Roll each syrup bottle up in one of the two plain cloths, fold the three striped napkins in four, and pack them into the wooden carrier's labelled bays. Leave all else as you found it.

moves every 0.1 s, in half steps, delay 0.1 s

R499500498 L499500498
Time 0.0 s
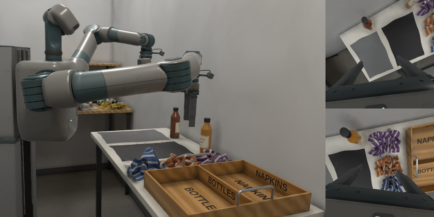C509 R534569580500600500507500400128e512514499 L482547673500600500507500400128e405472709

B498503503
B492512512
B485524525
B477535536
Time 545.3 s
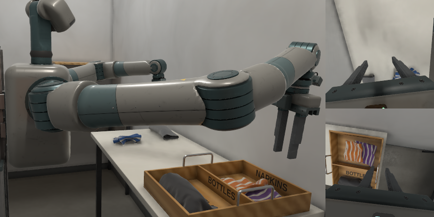C509 R588565460496600508538509408042e531521398 L506579634512599504408513462093e418522659

L494506600
L496506600501500498500
L496508602e476502506
L496508602e484502504
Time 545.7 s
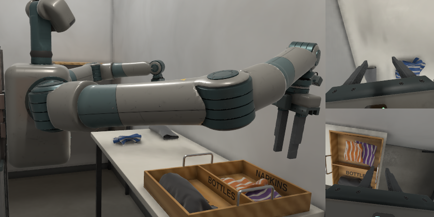C509 R588565460496600508538509408042e531521398 L505580652513599504408513462093e413524660

L496508602
L496508602
L497510605
L496512609
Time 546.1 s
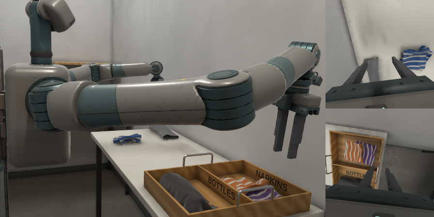C509 R588565460496600508538509408042e531521398 L505582669513599504408513462093e412525660

L496514609
L498516609
L499518605e525504492
L501522599e532504490
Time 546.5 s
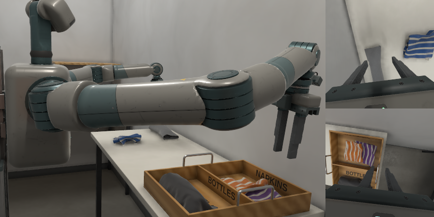C509 R588565460496600508538509408042e531521398 L504584688513599504408513462093e415527660

L502524594e541502486
L505534584e547512488
L508542572
L509562558
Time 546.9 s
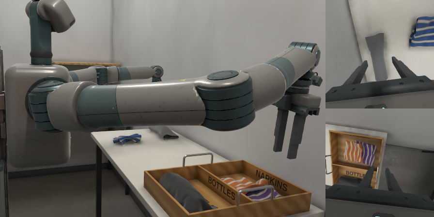C509 R588564460496600508538509408042e531520398 L505589703513599504408513462093e423528658

L509582544
L511590528
L510586515
L509572506502500499500
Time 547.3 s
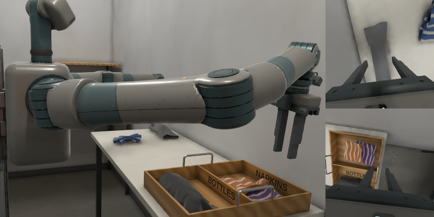C509 R588565460496600508538509408042e531520398 L507604709513599504408513462093e430535655

L505558503
L504536501
hold
hold
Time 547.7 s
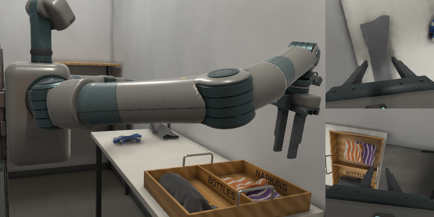C509 R588565460496600508538509408042e531520398 L508611710513599505408514462093e432539654

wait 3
L499500498
L499500496
hold
hold
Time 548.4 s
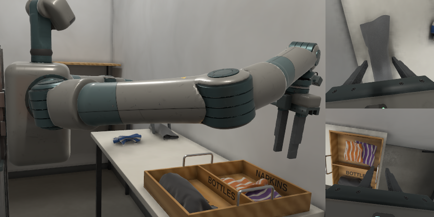C509 R588565460496600508538509408042e531520398 L508611709513599505408514462093e432539654

hold
L496500499500500500490
L494500498500500500480
L495500497
L495500497
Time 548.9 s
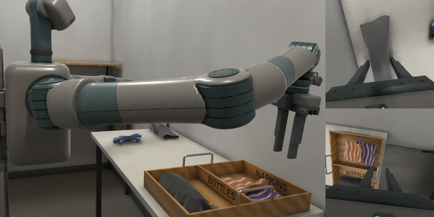C509 R588565460496600508538509408042e531520398 L508611709513599505408514462073e431539654

hold
hold
hold
L498500499500500500491
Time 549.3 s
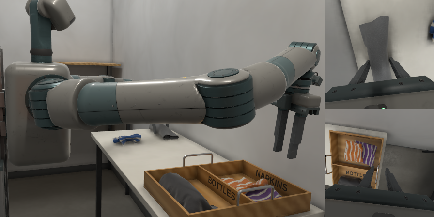C509 R588565460496600508538509408042e531520398 L507611709513599505408514462073e431539655

hold
hold
L499500498
hold
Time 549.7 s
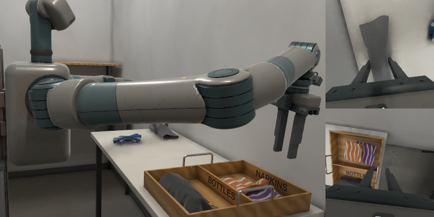C509 R588565460496600508538509408042e531520398 L507611709513599505408514462064e431539655

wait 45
L498500499500500500492
hold
hold
hold
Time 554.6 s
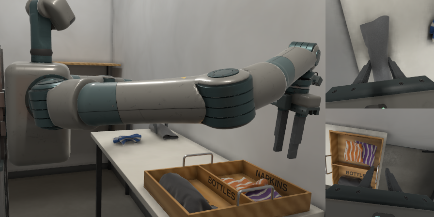C509 R588565460496600508538509408042e531520398 L507611709513599505408514462058e430539655

hold
L499500498500500500490
L499500498500500500490
L498500499500500500490
hold
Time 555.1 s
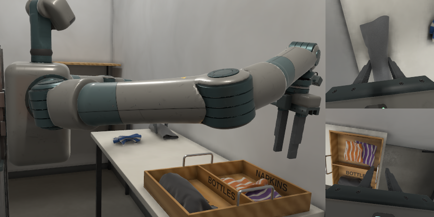C509 R588565460496600508538509408042e531520398 L507611709513599505408514462057e431539655

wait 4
L497492497
L495482497
L493468494
L494458492502498499500
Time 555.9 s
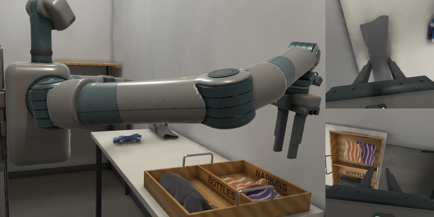C509 R588565460496600508538509408042e531520398 L507610709513599505408514462057e430538655

L492454490
L493456488
L492454483
L491452479
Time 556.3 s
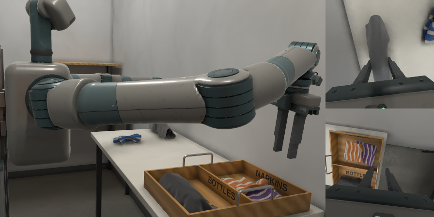C509 R588565460496600508538509408042e531520398 L506604708513599506409514462057e426536656

L490452477
L489456472
L490458475
L490462475
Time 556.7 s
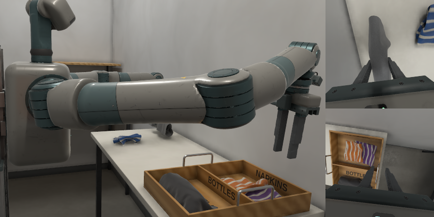C509 R588565460496600508538509408042e531520398 L505596704513599506409515461057e421532658

L491470479
L492476483
L495484488
hold
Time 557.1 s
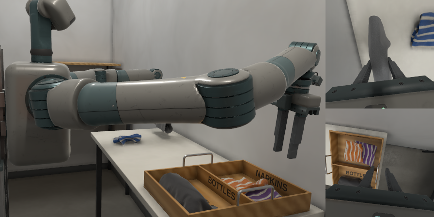C509 R588565460496600508538509408042e531520398 L504591701513599506409514461057e418530659

hold
hold
L500492485
L500486469e493488502
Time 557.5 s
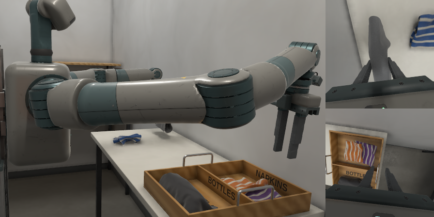C509 R588565460496600508538509408042e531520398 L504591700513599506409514461057e418530659

L498478452
L497472439
L498466429
L498464421498502501500
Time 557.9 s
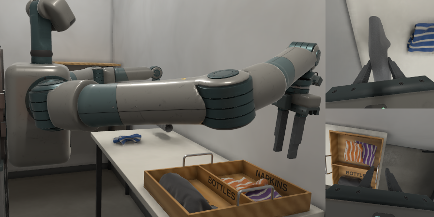C509 R588565460496600508538509408042e531520398 L504587691513599506409515462057e414528660

L500462415
L499464411
L499468409
L499470409e498482499
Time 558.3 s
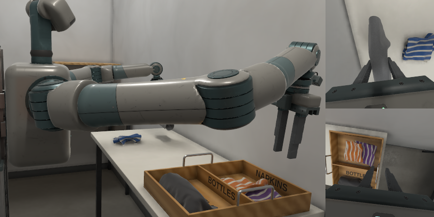C509 R588565460496600508538509408042e531520398 L504582676513599505408514462057e412527660

L501474411
L502478414
L502484416
L504484416
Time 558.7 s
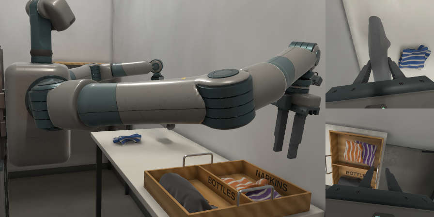C509 R588565460496600508538509408042e531520398 L505578663513599505408514462057e412525660

L504484416
L502484414
L502484414
L503484412
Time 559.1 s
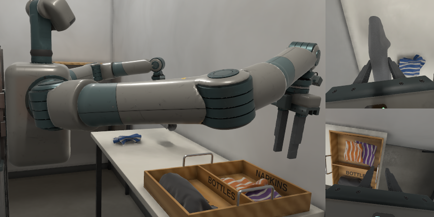C509 R588565460496600508538509408042e531520398 L506576649513599505408514462057e414524660

L505486412e525486492
L505488412e527484491
L505488410
L505488410
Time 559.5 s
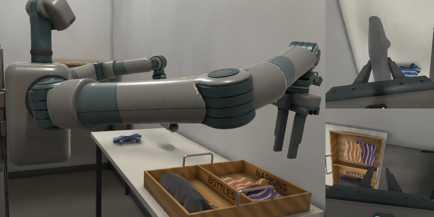C509 R588565460496600508538509408042e531520398 L507574634513599505408514462057e419522658

L505488410
L505490410
L505490410
L507492411
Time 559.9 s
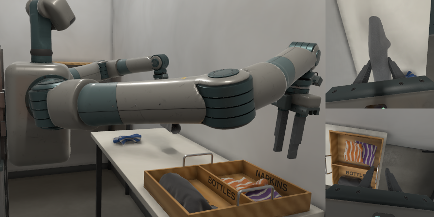C509 R588565460496600508538509408042e531520398 L509573617513599505408514462057e428520655

L508492409e552484474
L509492409e553480473
L509492411
L511494412
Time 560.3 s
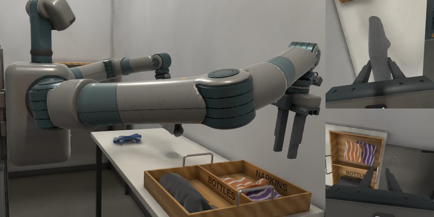C509 R588565460496600508538509408042e531520398 L511572602513599505408514462057e437517651

L511496412
L513496412
L512496414
L514496415
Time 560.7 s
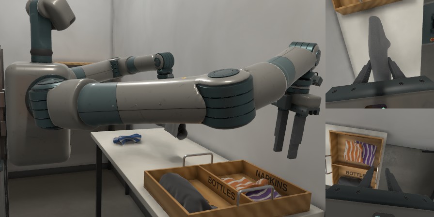C509 R588565460496600508538509408042e531520398 L514572587512599505408513462057e447516644

L514496415
L515498413e558486451
L517498413e557484449
L517496413
